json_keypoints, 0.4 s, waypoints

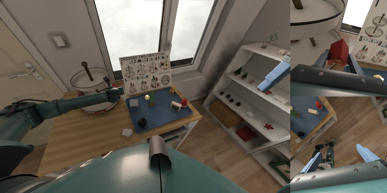R 328 -332 424, 0 0 -100, 0 -100 0, 110. L 576 267 130, 74 33 -58, 41 -91 1, 58. Base. Head 6 46. Camera 110 8 579, 69 7 -72, 11 -99 0
{"right": {"points": [327.9, -332.1, 543.7, 327.9, -267.1, 423.7, 327.9, -397.1, 423.6]}, "left": {"points": [486.7, 226.4, 199.3, 592.3, 231.0, 130.3, 559.9, 302.2, 129.8]}, "base": [0.0, 0.0, 0.000], "head": [0.105, 0.800]}

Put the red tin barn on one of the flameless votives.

{"right": {"points": [327.8, -331.9, 543.7, 327.8, -266.8, 423.7, 327.8, -396.8, 423.7]}, "left": {"points": [489.8, 238.7, 198.8, 593.4, 247.6, 129.7, 565.3, 309.9, 129.4]}, "head": [0.105, 0.797]}
